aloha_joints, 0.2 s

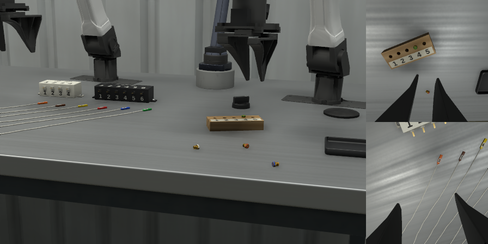R joints 0 23 75 80 89 -2, 398 -297 127, 3 2 -100, -5 100 2, 75. L joints 14 16 90 71 93 13, 367 221 103, 7 3 -100, 3 100 3, 24. Camera 1265 497 261, -88 -41 -26, -42 91 1
[0.247, 0.275, 1.571, 1.231, 1.617, 0.219, 0.33, 0.004, 0.402, 1.310, 1.399, 1.550, -0.042, 1.00]

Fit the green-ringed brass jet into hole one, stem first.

[0.337, 0.266, 1.664, 1.148, 1.617, 0.323, 0.33, 0.004, 0.402, 1.310, 1.399, 1.550, -0.042, 1.00]
